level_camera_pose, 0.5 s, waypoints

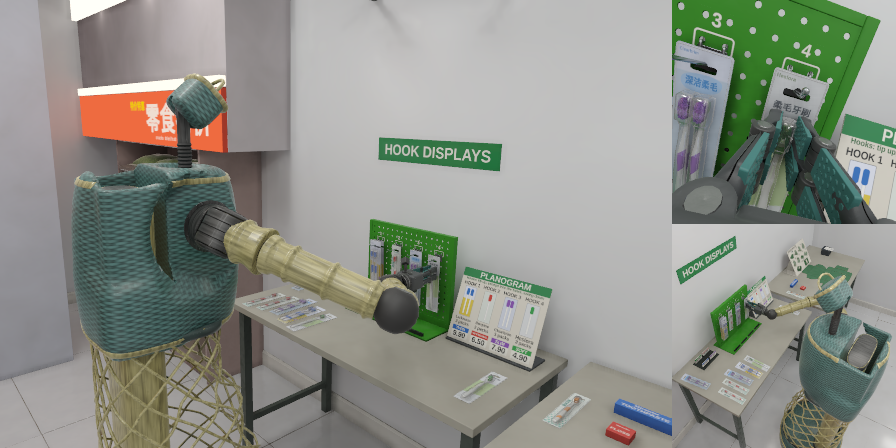R 368 567 1796, 74 -2 67, 67 0 -74, 16. Base. Camera 798, 0 21 98, 100 -2 0
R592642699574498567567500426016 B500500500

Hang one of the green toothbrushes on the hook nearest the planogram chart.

R594642701574498567567500426013
